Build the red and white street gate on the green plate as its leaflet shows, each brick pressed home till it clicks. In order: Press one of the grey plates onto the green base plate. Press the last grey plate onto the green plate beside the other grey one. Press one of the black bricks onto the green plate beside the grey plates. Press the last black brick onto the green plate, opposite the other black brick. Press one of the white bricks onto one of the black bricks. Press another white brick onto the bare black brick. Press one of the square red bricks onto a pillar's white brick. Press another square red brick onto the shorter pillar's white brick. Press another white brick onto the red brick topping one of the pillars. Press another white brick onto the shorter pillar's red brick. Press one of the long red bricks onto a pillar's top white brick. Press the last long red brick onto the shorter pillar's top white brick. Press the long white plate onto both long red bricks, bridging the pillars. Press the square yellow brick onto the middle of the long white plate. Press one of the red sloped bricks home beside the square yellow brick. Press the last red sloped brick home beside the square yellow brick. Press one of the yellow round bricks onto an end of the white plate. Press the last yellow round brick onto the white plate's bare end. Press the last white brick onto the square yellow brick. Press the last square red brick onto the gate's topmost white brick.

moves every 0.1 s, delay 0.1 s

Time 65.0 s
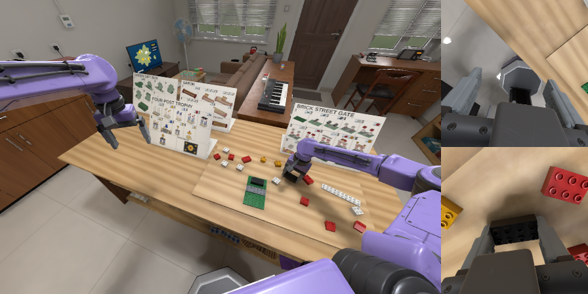C544 R589657358500600500574500433062e620567287 L425584341500600500597500525094e421514258

R432470465499482500500
R423480460499480500500
R419491458499479500500e485484521
R419499457499479500500e478483529
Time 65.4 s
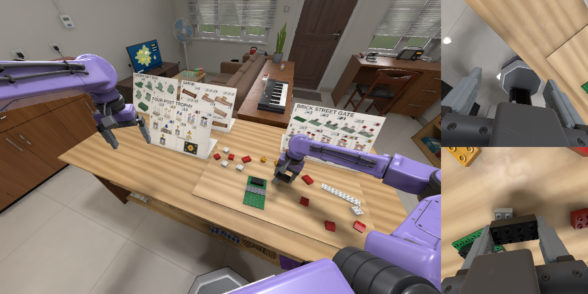C544 R572647349500600501584500446062e621566286 L425583342500600500597500525094e421515259

R426506460499481501500e476484531
R437512465499484501500e473487532
R453516474500488501500
R467517482500492501500
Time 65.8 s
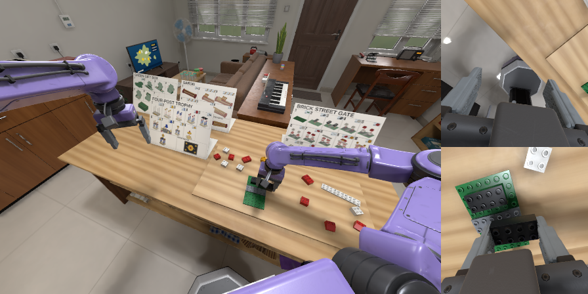C544 R549648337501600500593499464062e614561295 L425584342500600500597500525094e421515259

R481513489
hold
hold
hold
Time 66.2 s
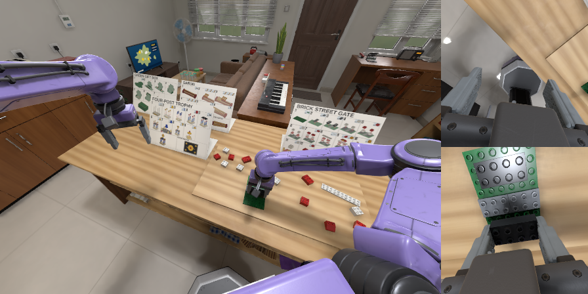C544 R541652332500600500595500470062e609560300 L425584342500600500597500525094e421515259

hold
hold
R499488499
R498478497
R496482492
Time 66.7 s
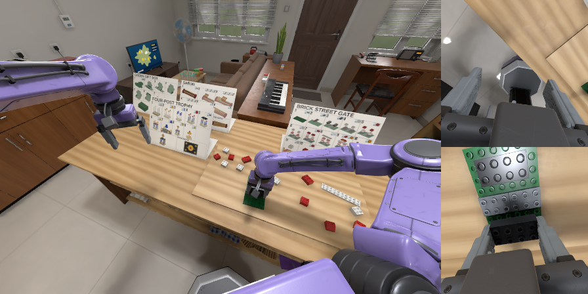C544 R540652332500600500596500470062e609559300 L425584342500600500597500525094e421515259

R495497486
R495511487
R497517491
R498514496
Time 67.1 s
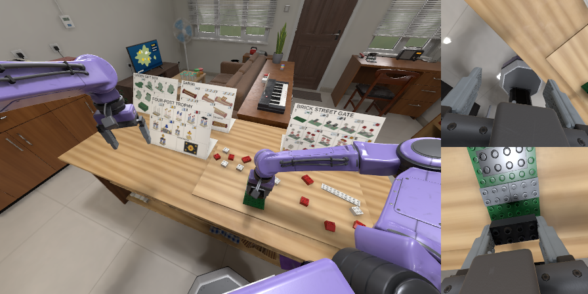C544 R539649329500600500595500470062e609558300 L425584342500600500597500525094e421515259

hold
hold
hold
hold
